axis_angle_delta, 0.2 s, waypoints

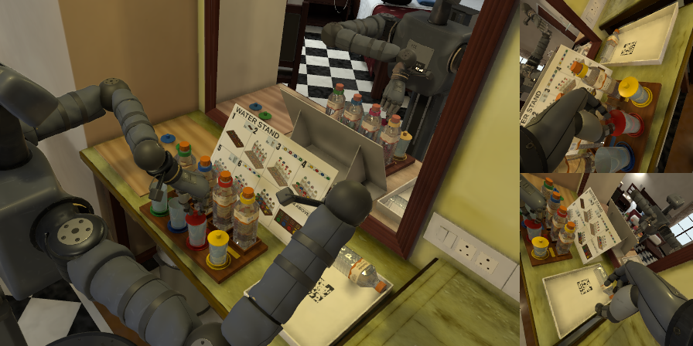R 442 -501 312, 0 0 -100, 82 57 0, 24, tips 15 20 124, 15 74 126, 6 44 74, -10 40 66, -22 39 60. L 406 -128 142, 9 11 -99, -78 62 0, 2, tips 15 -34 124, 16 -59 126, 6 -45 65, -10 -41 58, -22 -40 53. Base. Camera -126 -820 966, 59 53 -62, 71 -70 7

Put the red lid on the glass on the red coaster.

right position: 0.0 0.0 0.0; thumb: 0.0 0.0 0.0; index: 0.0 0.0 -0.1; middle: 0.0 0.0 0.0; ring: 0.0 0.0 0.0; little: 0.0 0.0 0.0
left position: 0.5 0.0 -0.5; gripper: 0.1; thumb: 0.1 -0.8 -0.2; index: 0.1 0.8 -0.2; middle: 0.0 0.0 0.0; ring: 0.0 0.0 0.0; little: 0.1 0.1 0.0
base: 0.0 0.0 0.0
